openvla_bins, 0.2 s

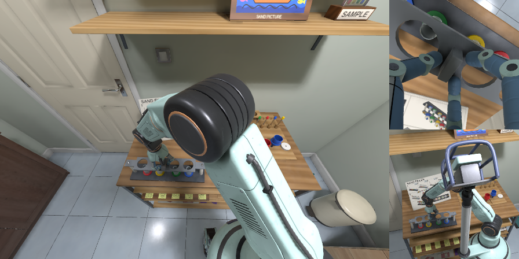R -162 171 671, 6 64 77, -100 0 7, 33, tips 0 -25 147, 21 12 146, -21 13 146. Base. Head 0 50. Camera 768, 0 -64 -76

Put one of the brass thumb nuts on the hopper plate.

128 126 125 128 128 128 60 128 128 128 128 128 128 128 128 128 128 128 128 128 128
